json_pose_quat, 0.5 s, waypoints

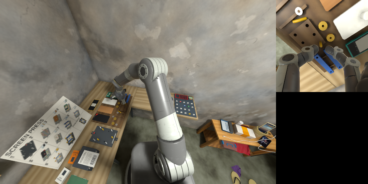R 586 298 73, 7 6 -100, 80 59 9, 16, tips 0 -21 176, 30 124 157, 0 18 178, -30 124 157. Base. Camera 18 153 832, 67 -3 -74, -5 -100 0
{"arm": {"position": [0.586, 0.298, 0.073], "rotation": [0.020, 0.452, 0.891, 0.043], "gripper": 0.016, "thumb": [0.000, -0.021, 0.176], "index": [0.030, 0.124, 0.157], "middle": [0.000, 0.018, 0.178], "ring": [-0.030, 0.124, 0.157]}, "base": [0.000, 0.000, 0.000]}

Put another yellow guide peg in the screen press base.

{"arm": {"position": [0.587, 0.298, 0.050], "rotation": [0.020, 0.451, 0.891, 0.044], "gripper": 0.003, "thumb": [0.000, -0.013, 0.176], "index": [0.030, 0.124, 0.158], "middle": [0.000, 0.012, 0.178]}}
